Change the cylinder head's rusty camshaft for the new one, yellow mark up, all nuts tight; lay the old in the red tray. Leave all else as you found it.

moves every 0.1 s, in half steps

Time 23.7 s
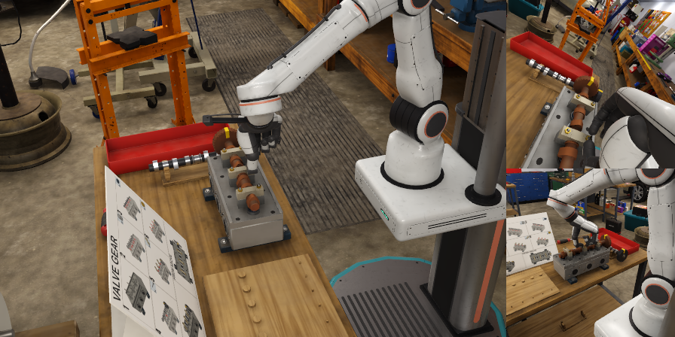C534 R484702551499600498505502600002t525549655i525584657m509562605r486557594l470556584e574600568

R500502498500606496500
R500502500500604496500
R500502500500604496500
R498500500498604498500
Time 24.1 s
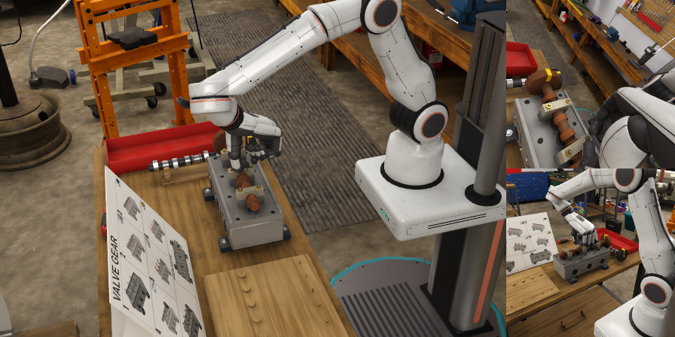C534 R483702550499600500575501566002t525549655i525584657m509562605r486557594l470556584e556607562

R498500500498606498500
R500500502498604498500
R500500502496602500500
R500500502496604500500
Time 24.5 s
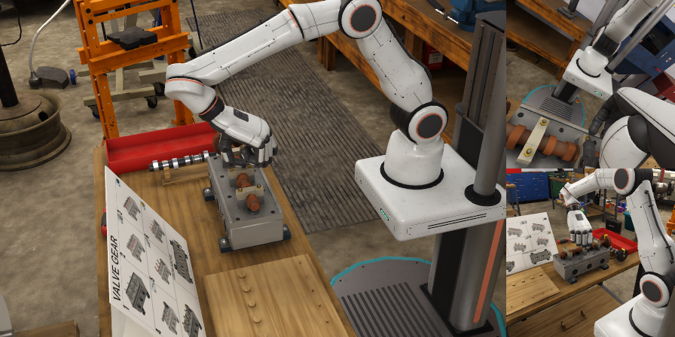C534 R483702550499600501600501494002t525549655i525584657m509562605r486557594l470556584e547611567

R500500504496598500500
R500498502496562500500
hold
R500498500496502502500
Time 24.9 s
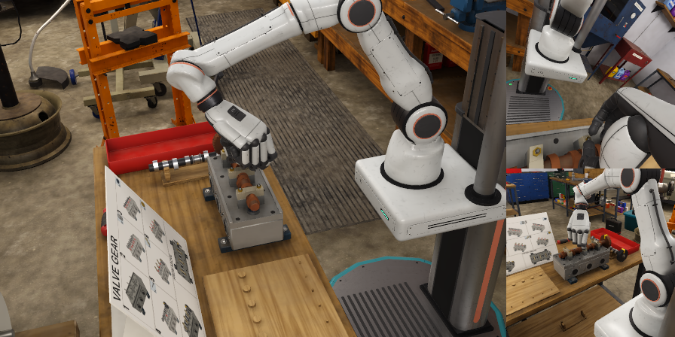C534 R482702550500600500591500458002t525549655i525584657m509562605r486557594l470556584e548609573

hold
R502498502t500503500i501497500
R504498502500498502500t500505500i501494500
R502498502500494502500
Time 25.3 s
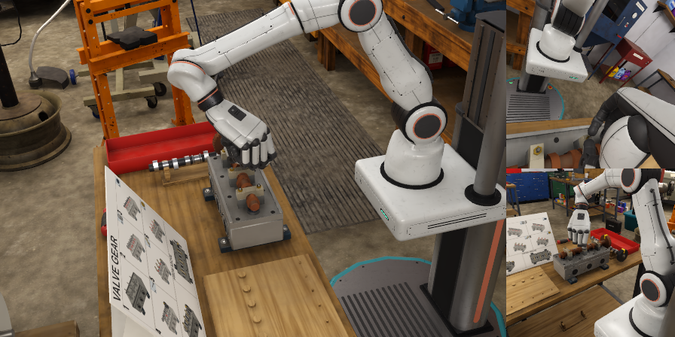C534 R482702550499600500591501459000t525552655i526580657m509562605r486557594l470556584e548609573

R502498500500488500500t499504500i500494500
R502498500500480500500t499499500i500494500
R502500500500468500500t500502498i500496498m500500499r500500499l500500499
R504500500500454500500i501496497m500500497r500500496l500500497
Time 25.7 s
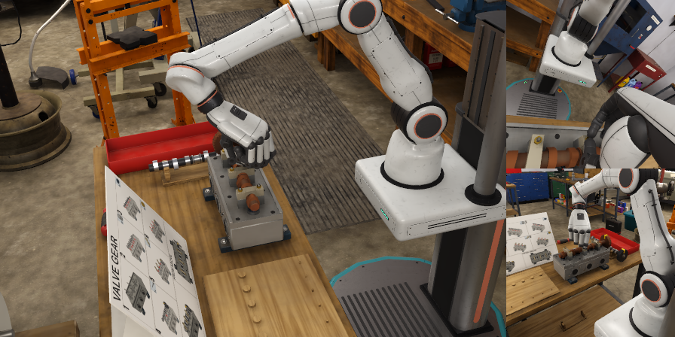C534 R483702550499600499597501477000t524553655i526577657m509562605r486557594l470556584e547610571

R502500502500428500500i501497497m500500496
R502500502502404500500t501504498m500500496r500500496l500501497
R504500502504394500500m500500496r500501496l500501497
R504500502504392500500i501495498m500500496l501501497
